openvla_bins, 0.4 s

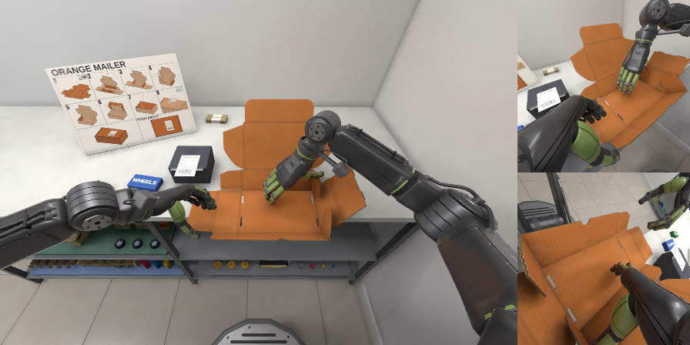R 113 52 628, 29 48 83, -88 47 3, 96, tips 14 -37 105, 21 130 107, 4 131 108, -13 131 104, -30 124 84. L -133 111 510, 51 68 53, -29 71 -64, 65, tips 15 -5 125, 21 -84 125, 4 -85 126, -13 -85 122, -28 -87 109. Base. Head 0 47. Camera 1337, 0 -68 -73

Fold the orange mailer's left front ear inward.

126 150 122 129 138 136 255 129 128 128 128 128 128 128 128 128 128 128 128 128 128 128 128 128 129 129 127 128 139 128 123 127 129 127 128 128 129 128 128 128 128 128 128 128 128 128 128 128 128
